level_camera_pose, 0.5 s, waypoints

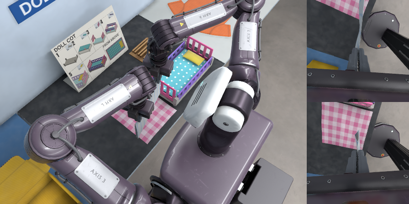R 20 858 617, -1 100 -1, 93 1 -37, 2. L -54 857 436, 0 100 0, 93 0 -38, 2. Base. Camera 1203, 0 86 51, 100 0 0
R505715404499600499593501463002 L486714359500600500593500462002 B500500500

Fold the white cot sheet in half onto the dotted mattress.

R507716406500600499594500466005 L489716360500600500594500465000
